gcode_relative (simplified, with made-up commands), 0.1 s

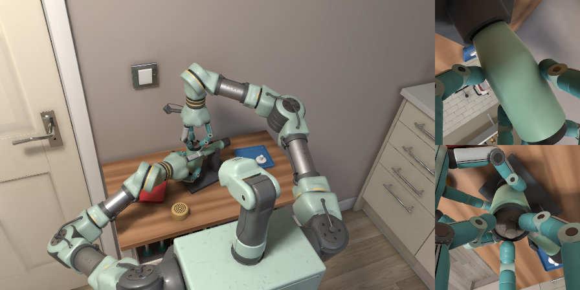R 546 -63 1008, -1 0 -100, 50 -86 0, 29, tips 0 -22 147, 19 11 147, -20 12 146. L 535 -65 931, 47 -81 -36, 87 50 2, 57, tips 0 44 146, 27 -19 146, -27 -19 145. Base. Camera -346 254 1821, 69 -31 -66, -36 -93 6

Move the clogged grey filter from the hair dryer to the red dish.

T1 G91 G1 X0.0 Y0.0 Z0.0 A0.0 B0.0 C0.0 S19.5
T1 M100 (thumb) 0.0 1.0 0.0
T1 M100 (index) -1.5 -0.4 0.1
T2 G91 G1 X0.0 Y0.0 Z0.0 A0.0 B0.0 C0.0 S42.6
T2 M100 (index) 1.5 0.9 -0.2
T2 M100 (middle) 0.1 1.1 -0.1
